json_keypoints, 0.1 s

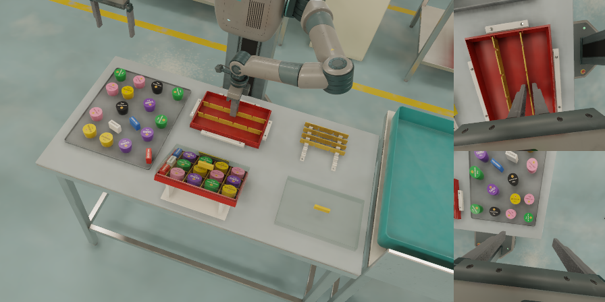R 415 -437 234, 0 0 -100, 0 -100 0, 128. L 451 84 24, 0 0 -100, -100 -2 0, 17. Base. Camera 1521 318 1277, -57 -13 -81, -33 94 8
{"right": {"points": [415.0, -437.7, 353.7, 414.7, -363.4, 233.9, 414.8, -511.4, 233.6]}, "left": {"points": [450.2, 83.5, 143.9, 432.2, 83.2, 23.8, 469.1, 84.1, 24.0]}, "base": [0.0, 0.0, 0.000]}

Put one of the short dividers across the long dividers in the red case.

{"right": {"points": [414.9, -437.5, 353.7, 414.7, -363.4, 233.8, 414.8, -511.4, 233.6]}, "left": {"points": [450.8, 84.0, 169.1, 433.0, 83.8, 49.1, 469.8, 84.6, 49.2]}}
